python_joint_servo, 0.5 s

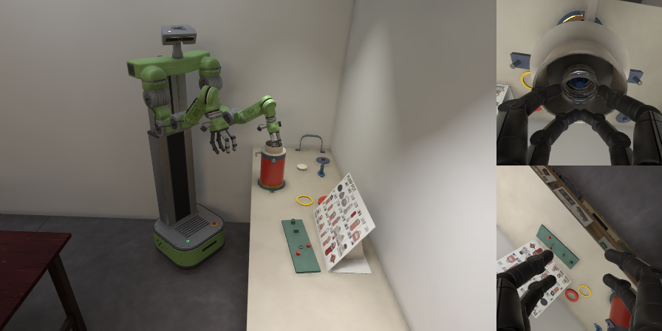R joints 3 22 82 32 122 146 -57, 640 -224 427, 40 -2 -91, -91 7 -40, 64, tips 19 -40 146, 18 40 146, -18 40 146, -18 -40 146. L joints 1 4 72 49 106 150 67, 583 254 275, 18 20 -96, -72 70 1, 42, tips 18 29 147, 18 -29 147, -18 -4 146, -18 7 146. Torso joints 718. Base. Camera 1577 -1137 1086, -57 66 -49, 75 67 2
right.servo_j([0.050, 0.382, 1.436, 0.554, 2.124, 2.549, -1.000])
right.gripper.move(0.064)
right.move_thumb(0.019, -0.040, 0.146)
right.move_index(0.018, 0.040, 0.146)
right.move_middle(-0.018, 0.040, 0.146)
right.move_ring(-0.018, -0.040, 0.146)
left.servo_j([0.013, 0.070, 1.262, 0.853, 1.842, 2.624, 1.167])
left.gripper.move(0.042)
left.move_thumb(0.018, 0.029, 0.147)
left.move_index(0.018, -0.029, 0.147)
left.move_middle(-0.018, -0.004, 0.146)
left.move_ring(-0.018, 0.007, 0.146)
torso.move(0.718)
base.move(0.000, 0.000, 0.000)

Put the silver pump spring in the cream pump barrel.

right.servo_j([0.050, 0.379, 1.432, 0.559, 2.128, 2.546, -0.997])
right.move_ring(-0.018, -0.041, 0.146)
left.servo_j([0.014, 0.067, 1.260, 0.851, 1.851, 2.612, 1.178])
left.gripper.move(0.040)
left.move_thumb(0.019, 0.031, 0.147)
left.move_index(0.018, -0.030, 0.147)
left.move_middle(-0.018, -0.005, 0.146)
left.move_ring(-0.018, 0.008, 0.146)
torso.move(0.719)
